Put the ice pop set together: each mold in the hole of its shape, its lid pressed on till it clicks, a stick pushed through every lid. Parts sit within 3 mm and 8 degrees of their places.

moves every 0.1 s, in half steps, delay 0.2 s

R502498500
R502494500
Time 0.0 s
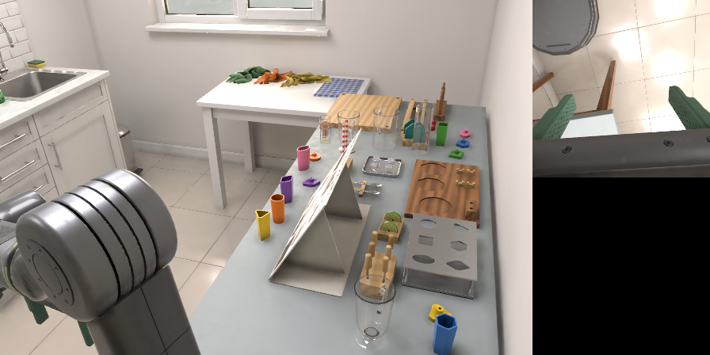C530 R403658395500600500410500544110e461563333

R502482500e500482500
R502466498e500464500
R502452498e500456500
R502448500e502458498
R502452500e502460500
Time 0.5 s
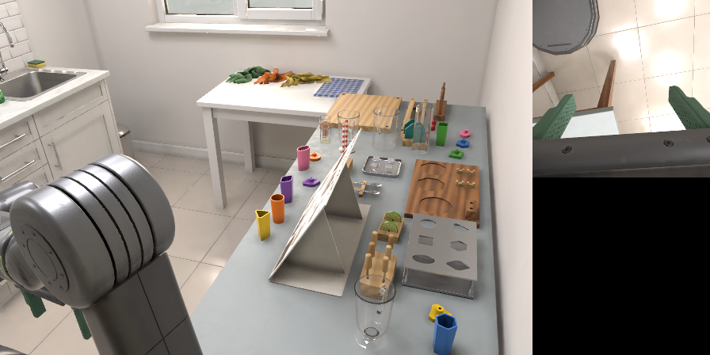C530 R403651395500600500410500544110e462557332

R502458500e500460500
R502460500e500460500
R502462500e498460500
R502468498e496460502
R502482498e496470504
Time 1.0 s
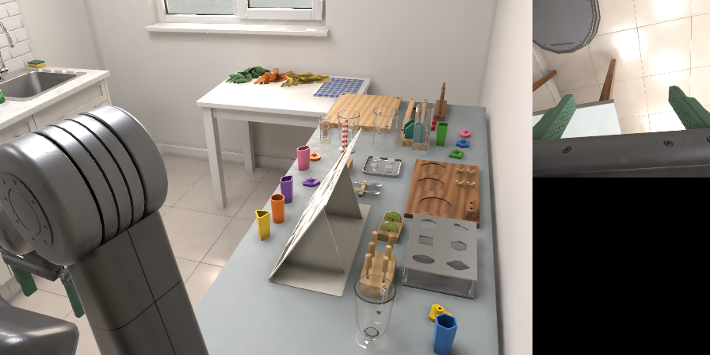C530 R403639396500600500410500544110e462546332

hold
hold
hold
hold
hold
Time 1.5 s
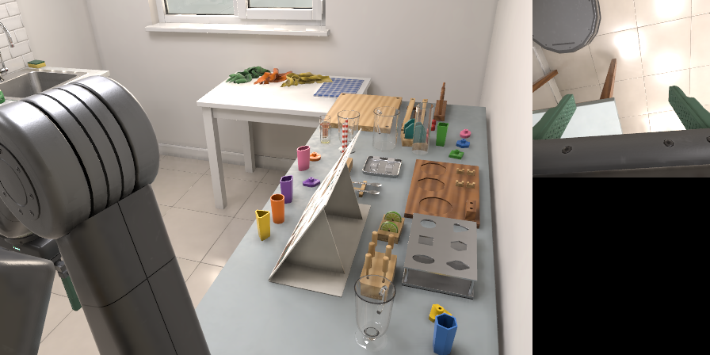C530 R403637395500600500410500544110e461542333

B500501499
B500505497
B499511494
B499517491
B499523488
B499528485
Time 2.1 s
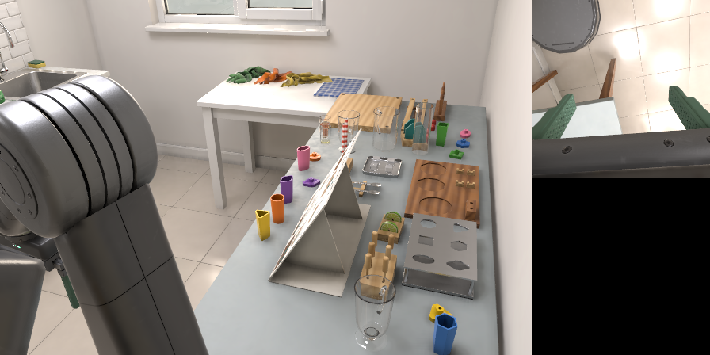C530 R402637397500600500411500545110e458542335

B499533483
B499537480
B498542477
B498547475
B498551473
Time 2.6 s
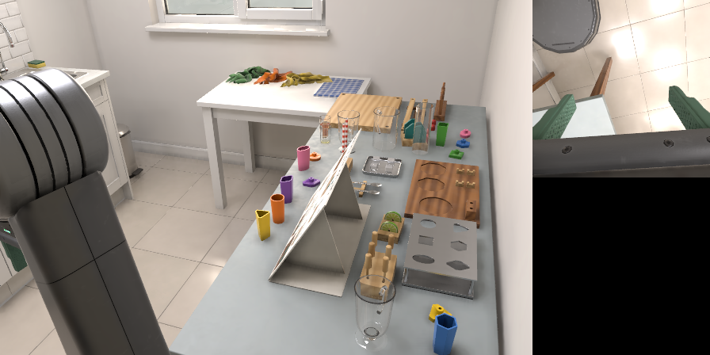C530 R392637409500600500414500551110e443542344

B498555470
B498558468
B499561467
B499564466
B498567464
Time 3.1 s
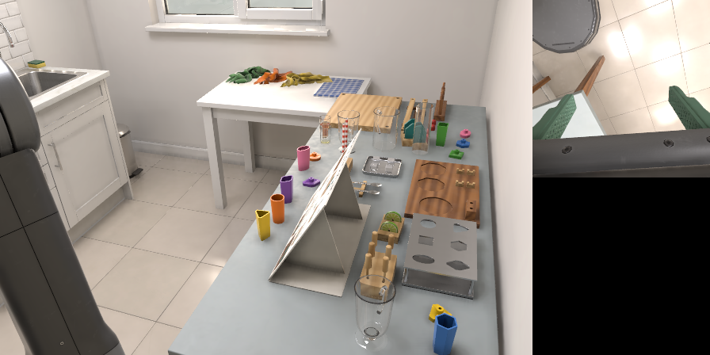C530 R378637431500600500420500560110e421542361

B498570462
B499572461
B499572461
B498573461
R504498498 B498574460
